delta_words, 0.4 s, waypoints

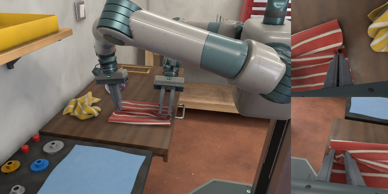R 82 498 849, -17 61 -77, -98 -1 21, 26. L -113 500 902, 17 99 -4, -94 17 29, 2. Base. Camera 1333, 0 45 89, 100 -1 0

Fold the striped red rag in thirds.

R right 3 up 14 away 10 tipaway 3 tipright 1 L right 0 close 2 B500500500
